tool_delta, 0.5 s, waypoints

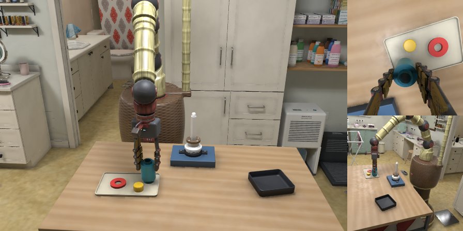R -98 608 998, 0 100 1, -96 0 29, 52. Base. Camera 1545, 0 39 92, 100 1 0

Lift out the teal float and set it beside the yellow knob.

R500500500500500500513 B500500500
